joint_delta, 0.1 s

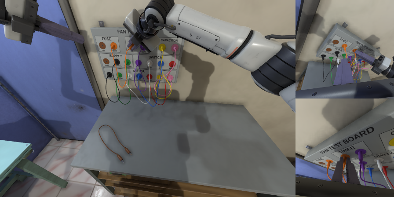R joints 101 10 -79 70 -119 57 95, 700 75 367, 76 41 -50, -9 -70 -71, 10. L joints 80 55 -36 92 -88 75 47, 596 250 419, 66 -57 -49, -9 -71 70, 0. Torso joints 305. Base. Head 0 40. Camera 153 -1 504, 77 0 -64, 0 -100 0

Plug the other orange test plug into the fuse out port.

R496488497467490484490490 L500497498494499499496500 B500500500
